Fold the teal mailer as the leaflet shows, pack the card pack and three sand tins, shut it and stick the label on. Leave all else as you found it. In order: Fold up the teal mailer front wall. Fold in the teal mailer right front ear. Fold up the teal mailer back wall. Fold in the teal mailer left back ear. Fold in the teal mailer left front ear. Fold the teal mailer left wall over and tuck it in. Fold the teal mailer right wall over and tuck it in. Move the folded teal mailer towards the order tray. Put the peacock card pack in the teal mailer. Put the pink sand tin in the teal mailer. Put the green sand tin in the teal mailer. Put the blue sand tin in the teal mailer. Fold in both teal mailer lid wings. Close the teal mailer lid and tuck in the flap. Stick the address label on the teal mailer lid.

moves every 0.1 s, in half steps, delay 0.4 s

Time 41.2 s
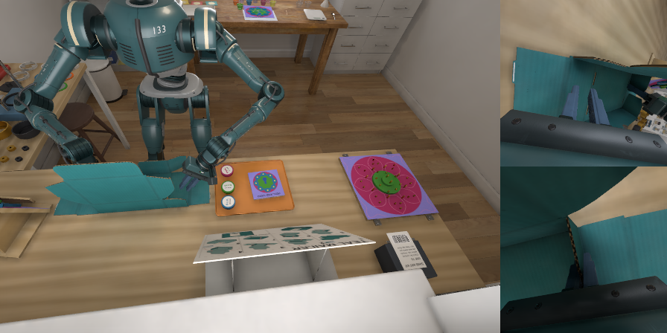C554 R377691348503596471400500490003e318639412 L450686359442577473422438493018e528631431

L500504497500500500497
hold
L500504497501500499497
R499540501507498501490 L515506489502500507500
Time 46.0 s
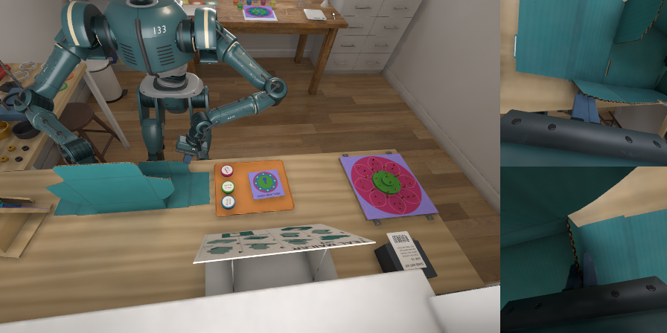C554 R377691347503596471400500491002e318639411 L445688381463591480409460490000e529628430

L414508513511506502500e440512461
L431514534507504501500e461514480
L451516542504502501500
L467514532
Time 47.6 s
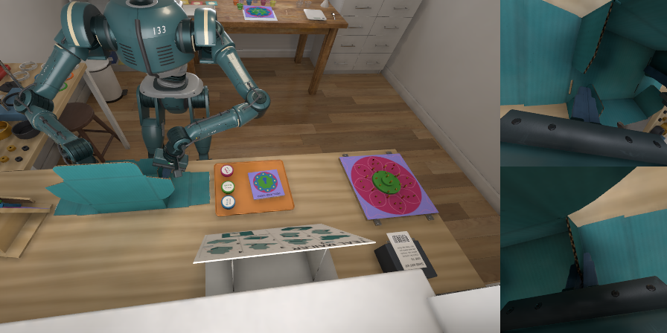C554 R377691347503596471400501490002e318639411 L434684370461591488409459490000e517628418

L461500575500498500500
L446500540
L446498497
L462496462
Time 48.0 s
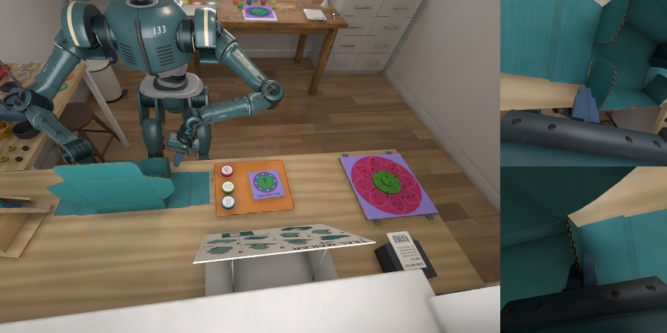C554 R377691347503596471400501490002e318639411 L437683389463589475409459490000e527628428

L483492441
L499492445
L503496465
hold
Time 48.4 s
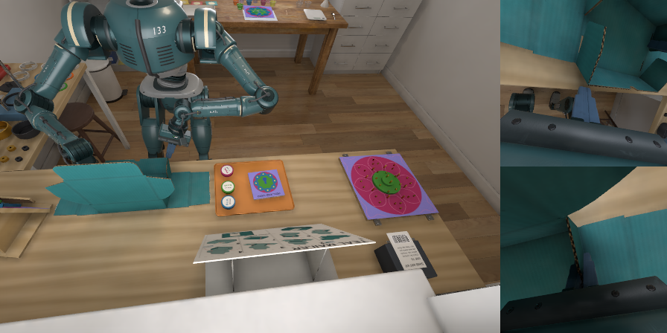C554 R377691347503596471400500490002e318639411 L428682391463590475409460489000e520632422

hold
L536508520
L574514541499500501500
L596518537497502506500e587470588
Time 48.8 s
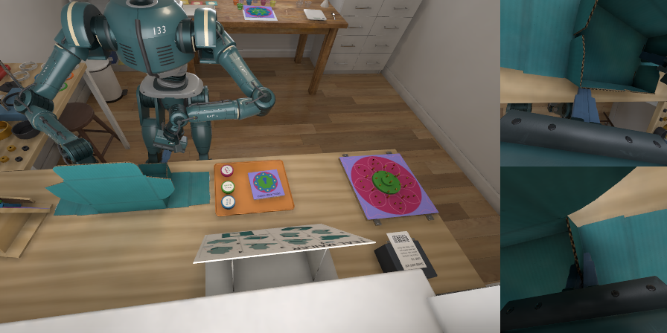C554 R377691347503596471400501490002e318639411 L427681384463590476409460490000e519631420

R497540503507496501500 L598518520498502511500e583456596
R499540504508496497500 L601518509499500513500
R500538503507496493500 L602520507501500514500
R500540503508496488500 L604520506501500514500
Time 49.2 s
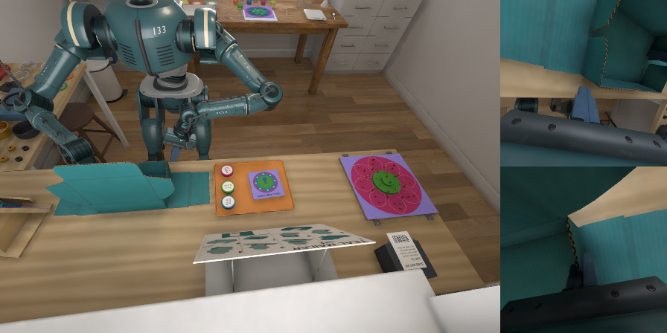C554 R377691347503596471400501490002e318639411 L440682390461589474410458491000e530628432

R502540504508496486500 L601518503499500513500
R502538504508496486500 L586518487499500513500
R502538504509496487500 L565516465499500513500
R502538504508496491500 L537510431499500513500
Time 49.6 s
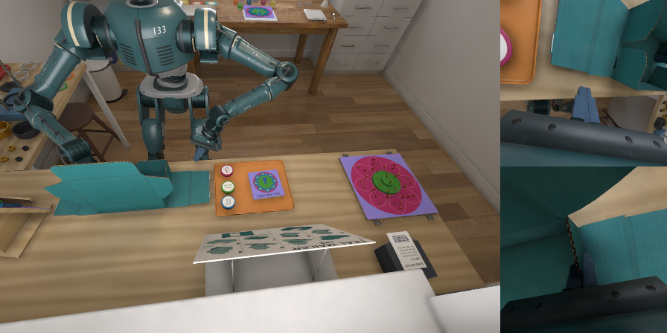C554 R377691347508596472401505490002e316639412 L461686393452584474415449491000e543618452

L513506406499500513500
L494504397499500513500
L489506400499500510500
L478508409499500510500e466534436
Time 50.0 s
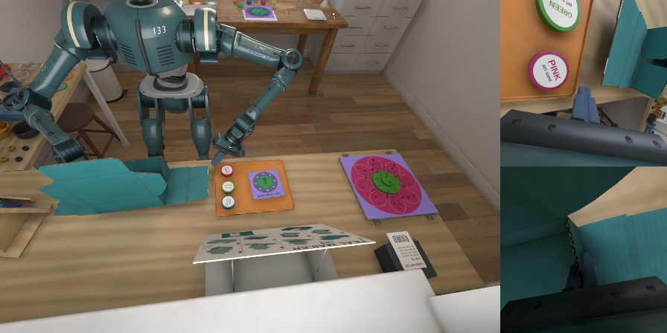C554 R377691347516595473401513490002e314640414 L476688387444579473420440491000e545615457

L474510422499500513500e465530443
L481508453
L492506482
hold
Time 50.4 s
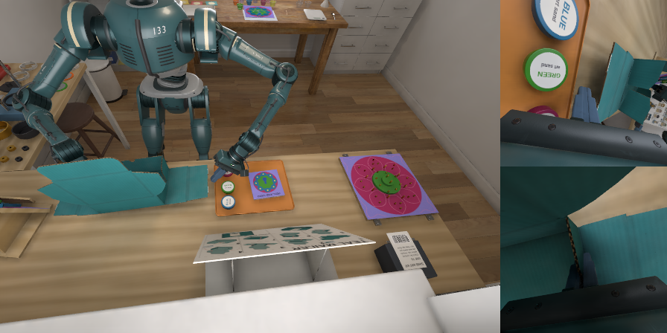C554 R377691347516595473401513490002e314640414 L474689367437573472426433492000e539623444

hold
hold
hold
L501504496
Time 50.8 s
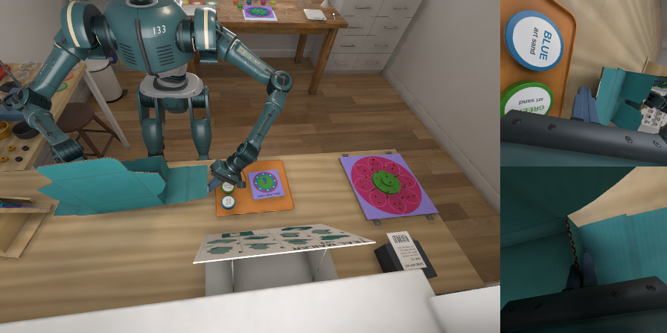C554 R377691347516595473401513490002e314639414 L471690361435570472428431493000e536625439

L503506494
hold
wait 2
R502540504506496505500 L479476497501500501540
R502540504505496510500 L460450496501498501540
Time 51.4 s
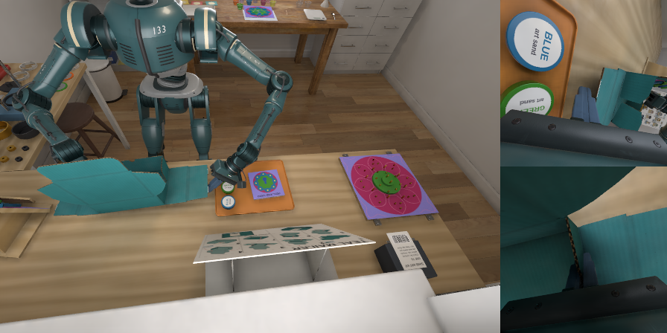C554 R377691347516595473401513490002e314639414 L472690361435571472428431492000e536625439

R502540504505496513500 L450440495500500497540
R500540503506496511500 L443446494502500491540
R500540503505496510500 L437452494502500489540
R500538503506496508500 L429458492504502487500
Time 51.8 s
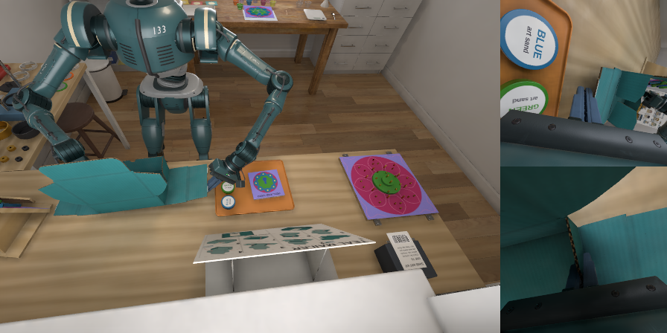C554 R377691347512595472401509490002e315639414 L468685360435570471429430492011e536623439

R499538504506498505500 L426470492504502487500
L425476490502500486500
R497540503 L427484490498498485500e462484446
L430490490495496482500
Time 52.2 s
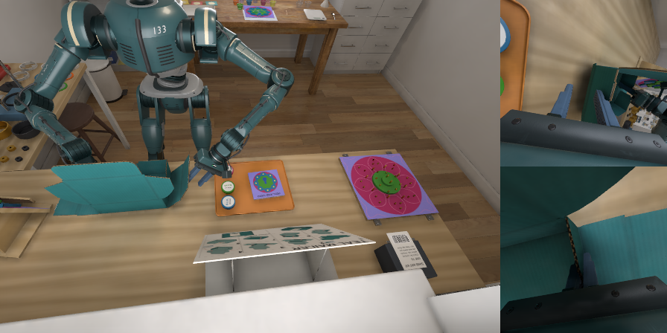C554 R377691347504596471401501490002e318639412 L456674359440575472424436491047e534619432

L437504491491492481500
L443518491487490482500
L453534492487492482500
L462544494489494479500
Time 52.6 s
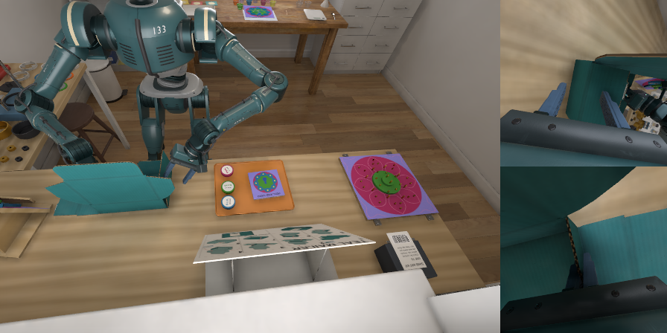C554 R377691347504596471401501490002e318639412 L442669358450581470417445491060e526616421

L474546495492494473500
L483540495493496469500
L490540496494498462500e442498463
L494540497497498456500
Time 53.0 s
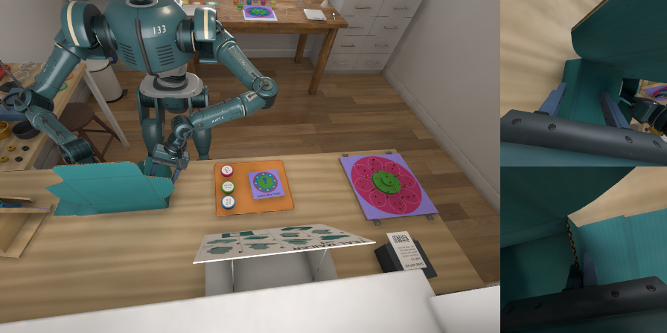C554 R377691347503596471400501490002e318639412 L432674356464584459410457490060e517618413

L497538497498498455500
L500532497500498459500
L500520497502498474500
hold
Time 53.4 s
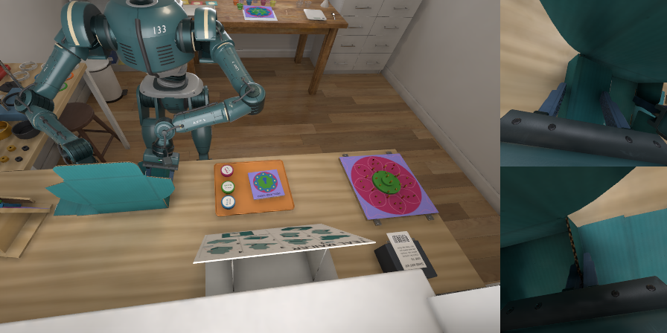C554 R377691347503596471400501490002e318639412 L429681356488588453402481489060e505619406

L503506497501500499500
hold
hold
L515530498501500499460
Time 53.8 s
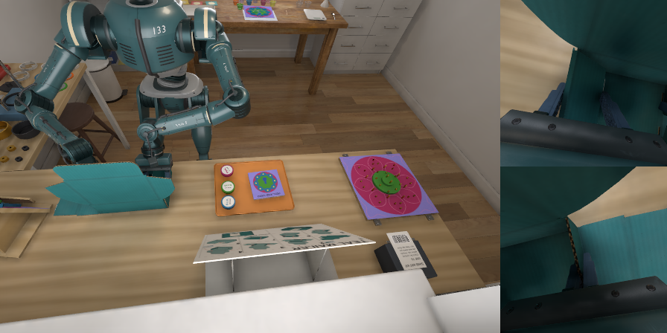C554 R377691347503596471400501490002e318639411 L429684356505588453401499488060e496619402

L530550500501500499460
L534540499501500499460
L530520500501500499460
L528512499503498497460
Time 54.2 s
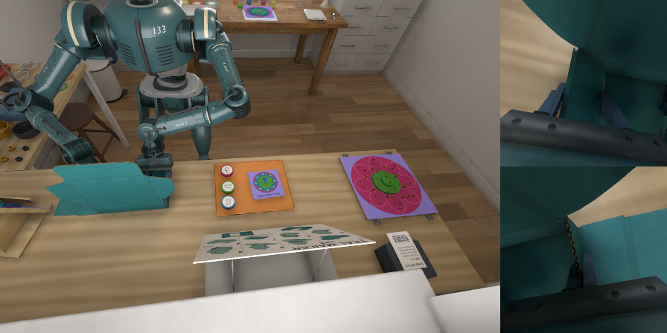C554 R377691347503596471400501490002e318639411 L430686356505588453401499489057e497619402

hold
hold
hold
hold
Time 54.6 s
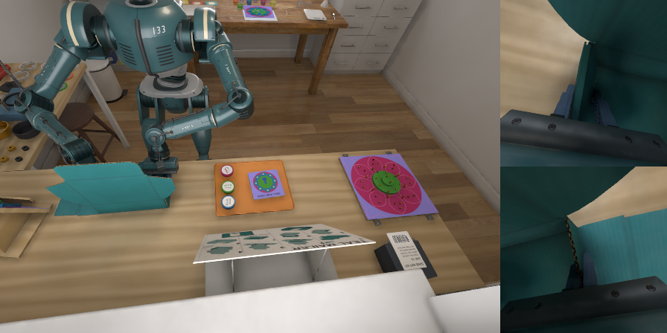C554 R377691347504596472401501489002e318639411 L434690357503588453401498489025e500622404

hold
hold
hold
R500504497500500500500
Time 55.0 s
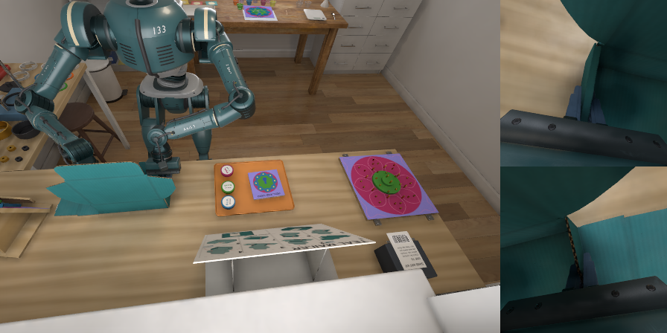C554 R377691347504596472401501489002e318639411 L435690357506588453401500488010e500621404

hold
hold
hold
hold
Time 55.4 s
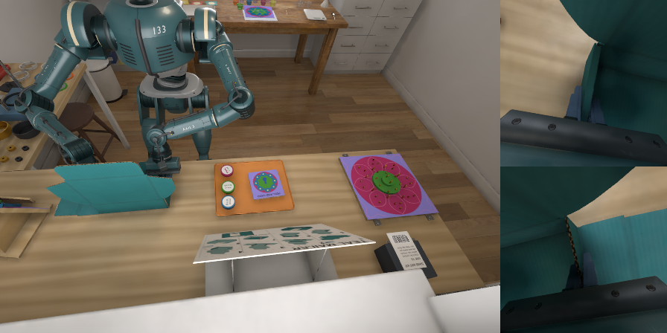C554 R377691347504596472401501490002e318639411 L435690357506588453401501488009e500621404

R500500500500500500500
hold
hold
hold
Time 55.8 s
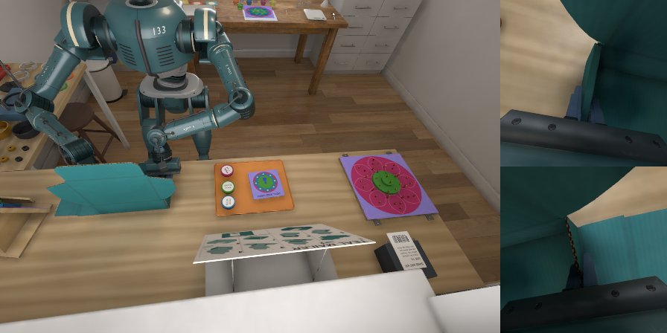C554 R378691347504596472401501490002e318639411 L436690357507588453401501488009e500621404

R499502499500500500510 L496510499500502503508
R499504499500500500508 L493518499
R497510503503498500500 L494530500
R495512506506496500500 L494542500
R493494505 L496548502
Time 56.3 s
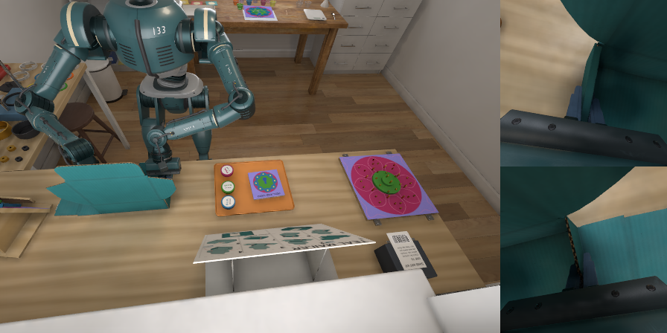C554 R377691347503596472400500490003e318639411 L436690357506588453401501488009e500621404

R496472499 L496552502
R501454493501500501500 L497552503
R501452493
R500452494503500497500 L497548500500500503508
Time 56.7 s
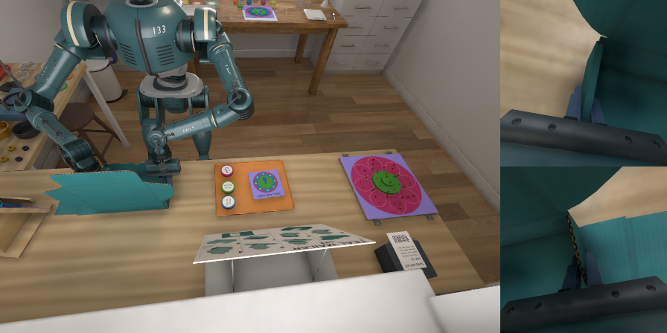C554 R377691348503596474401500489010e318639411 L435692356506588453401501488010e500623405

R497450497502500491500
R496450499505500488500
R497454500505500488500
R497472497504500493500
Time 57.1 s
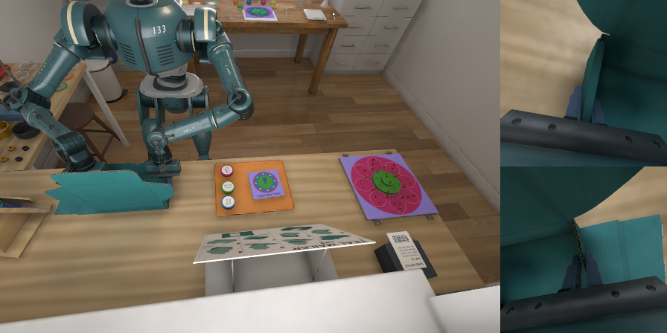C554 R377680348504597474401501489010e317635409 L435693357506589454401501488010e499623405

R500492497503500497500
hold
hold
hold
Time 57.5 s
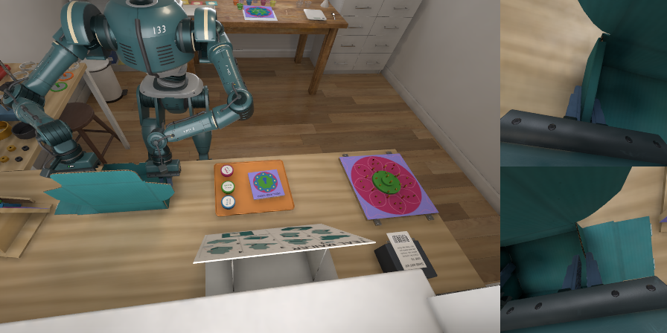C554 R376670349511597476401508489010e314633410 L435693357506589454401500488010e499623405

R500506494
R500506492
hold
hold
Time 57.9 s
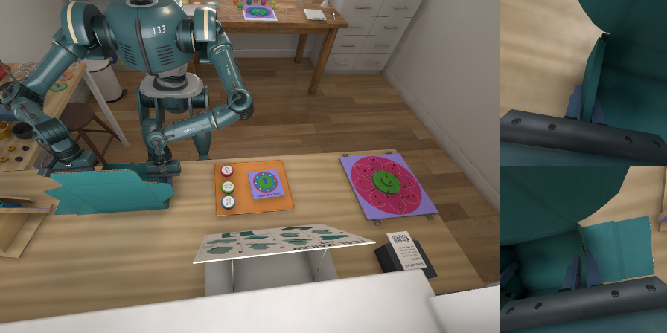C554 R376670349511597477401509489010e315632410 L435693357506589455401500488010e499623405

hold
L499544499
L500544500
L501542499
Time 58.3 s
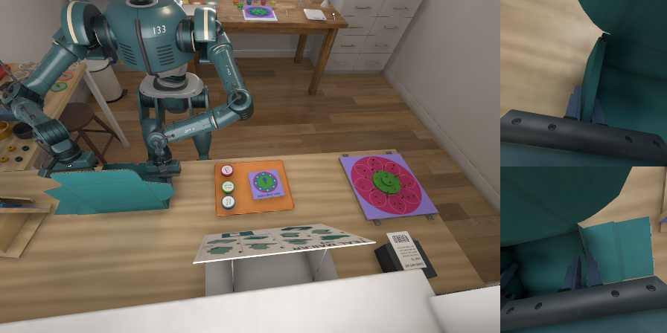C554 R376671348511597477401509489010e315633409 L435693357506589455401500488010e499623405

L503542500
L506542500
hold
hold
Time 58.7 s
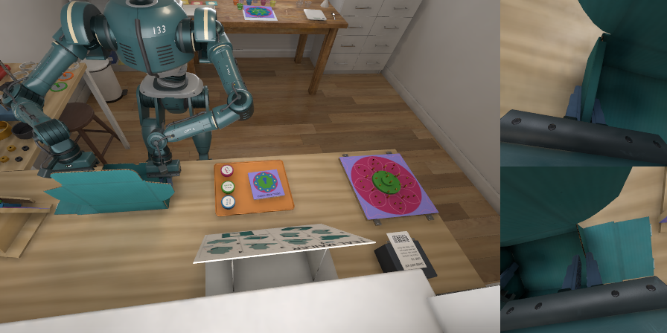C554 R376671348511597477401509489010e315633409 L435693357506589455401500488010e500623405

L504542498
hold
hold
L504544498
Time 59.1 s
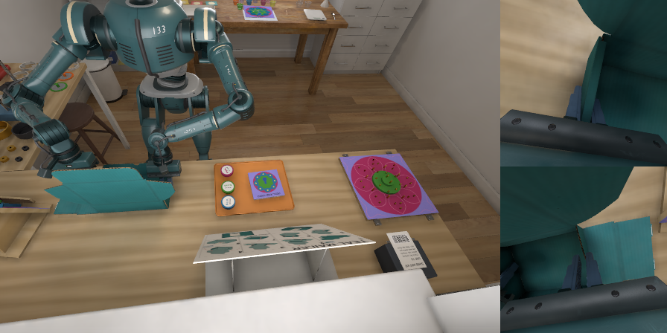C554 R376671348511597477401509489010e315632409 L435693357505589456401499488010e500623405

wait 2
R463506501504500484500 L504532498496500499490
R427508506506500470500 L503522497
R407506509507500463500 L501510496
R408502511507500463500 L498500496494500500500
R408502511508500464500 L498496496493500505500
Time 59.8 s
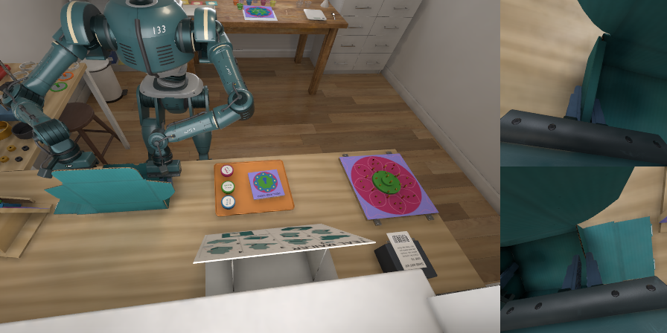C554 R376671348512597477401510489010e312633411 L435693357505590456401499488010e500623405

R407502509507500466500 L500494497493500510500
R405506505506500473500 L501498499498500514500
R405512500503500479500 L503498500498500514500
R412526495502500483500e488494516 L500500500498500514500
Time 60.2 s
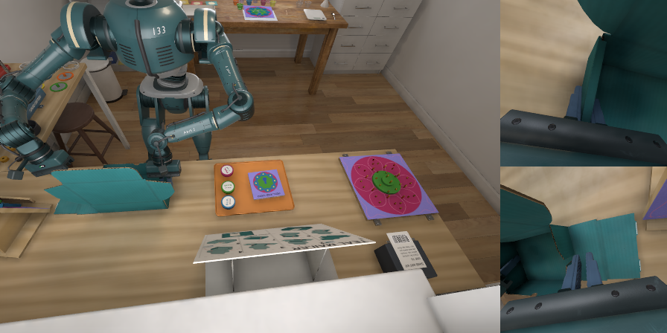C554 R357671350537591482407535490010e297631426 L435693357505589455401500489009e501624405

R428540493502500486500 L500500500499500513500
R463564496502500486500
R500578503503500481500
R541560505503502476500
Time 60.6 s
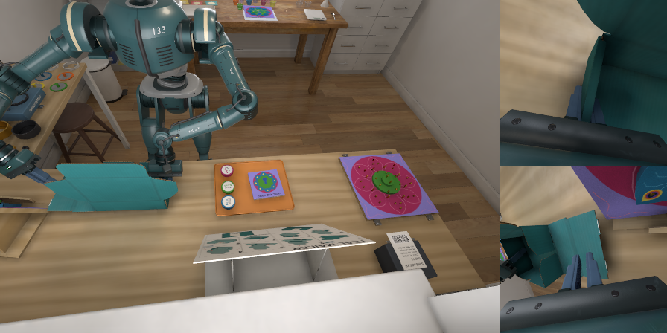C554 R337673351554583485416553491010e292629433 L435692357497588453401490489009e505624408

R564528507502502474500
R550508505502500483500
R520502502 L500500500499500501500
L500500500
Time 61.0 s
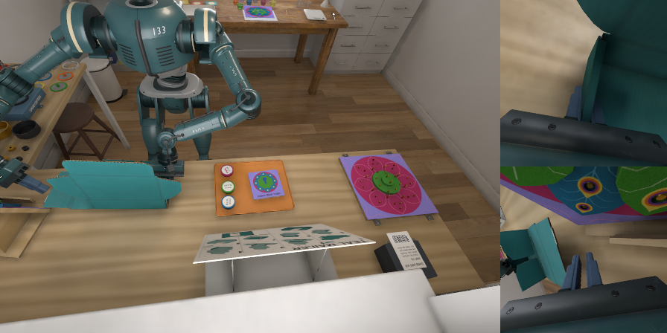C554 R331686350564576487423563492010e296635433 L435692356493588453402486489009e506625408

hold
hold
hold
R499498501
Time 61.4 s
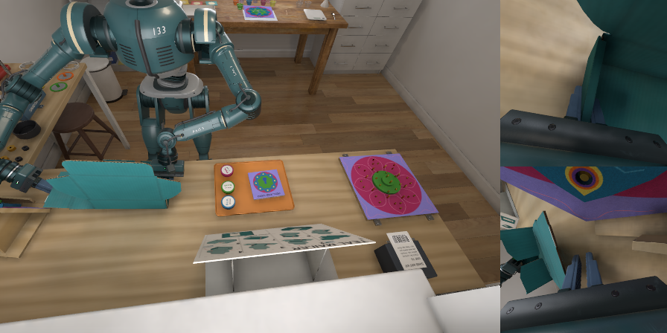C554 R339688351571569487430571493010e297638433 L435692356493588452402486489009e506625409

R499496504 L499498501
hold
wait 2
R518486478499500501540 L500500500501500496500
R534470460499500501540 L499500501501500490500
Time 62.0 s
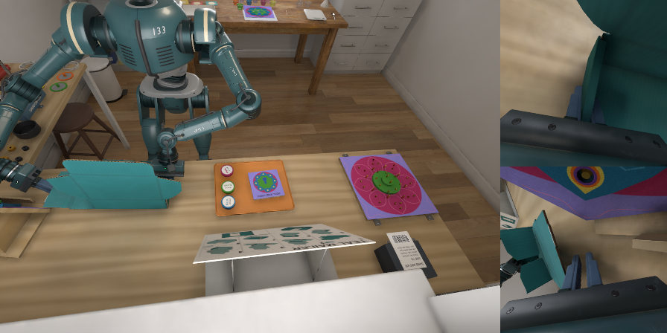C554 R339687352571569487430571493010e297638433 L435692357493588452402486489009e507625409

R542458463499500504540 L499500501500500489500
R546454480499500507536 L499502501501500487500
R549450494498500509500 L497500500501502487500
R552452499498500511500 L499500499501502487500e480490487
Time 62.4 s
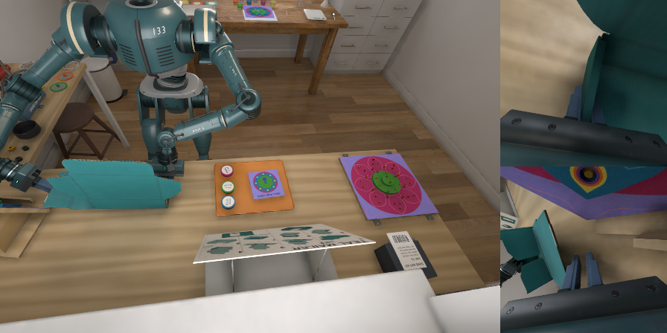C554 R341685349571569487430571492020e299638430 L435692357495588453401488488009e505624408

R557456503499500513500
R563462506499500513500e502484483 L501502501500502494500
R565470506498500511500 L500502503501502496500
R567478507496502513500
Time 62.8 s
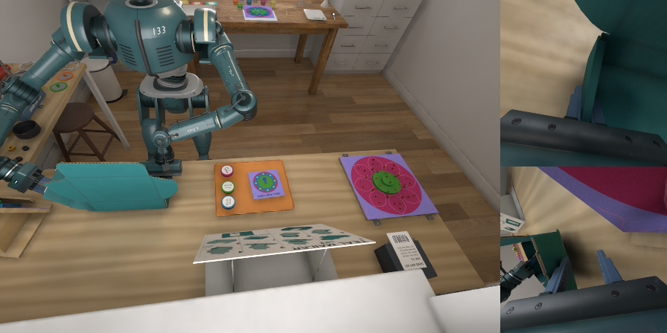C554 R351675345567573486426567492056e300635427 L435692357502588453401496488009e501624405

R565486506492504514500
R560494506488506516500
R554506506484508515500
R554520506484508512500
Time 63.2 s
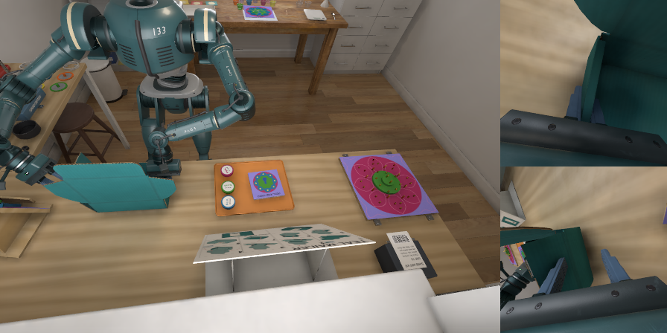C554 R364668347560579485420559491060e301633423 L435692357504588454401499488009e501623405

R546534507484508515500
R533540506484506518500
R520540505484504523500 L496498499
R511538502487502529500
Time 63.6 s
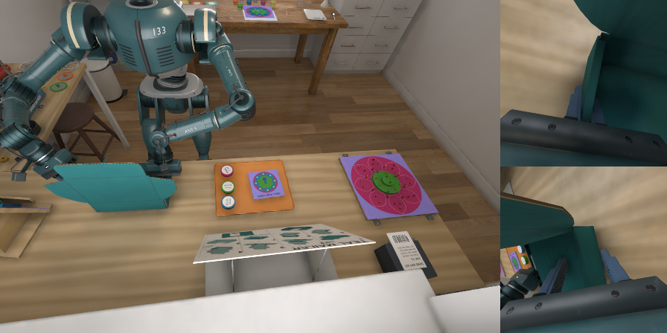C554 R376668348549583474413548491060e304634420 L435692357504588454401499489009e501623405

R506534503489502536500
R504532501487502540500
R504530501489500539500
R504526501492500536500
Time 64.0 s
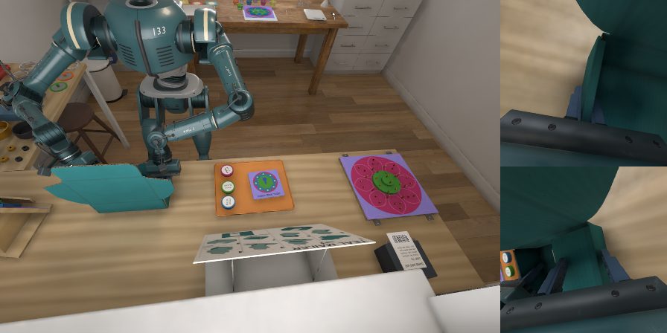C554 R382675348535586462407534490060e308638419 L435693357506589454401501489009e500623405

R501518501495500523500
hold
hold
R485532502503500500460
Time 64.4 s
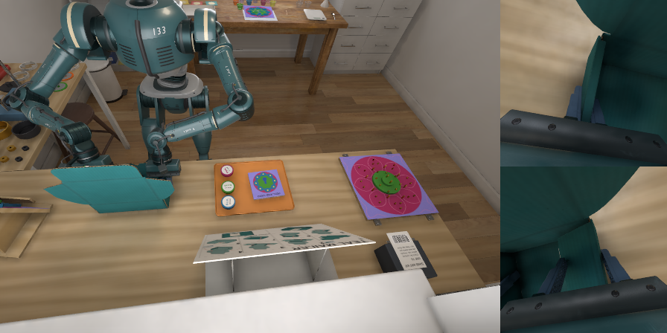C554 R383680348511588454401507489061e315639414 L435693357506589455401501489009e500623405

R470554500503500500460
R463542499503500500460
R472512498501500501460e482490508
R483498498501500501460
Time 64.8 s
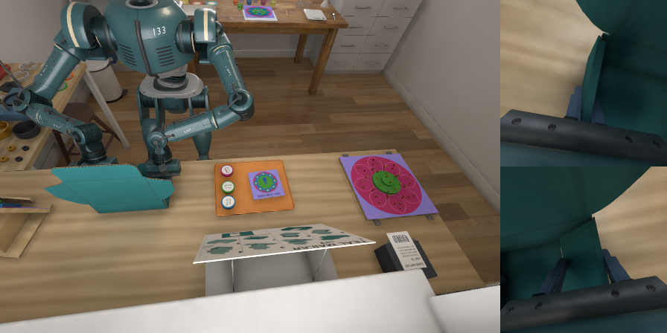C554 R383681348505587452401500490061e315640413 L435693357506589455401501489009e500623405

R491498498501500501467
R493502499
hold
hold
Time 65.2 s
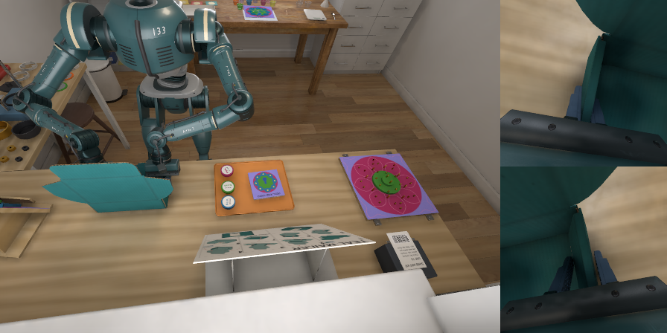C554 R378687348505588453401500489030e312639416 L434692357505588453401500489009e500623405

hold
R504506501500498500497
R504514501
R503524503
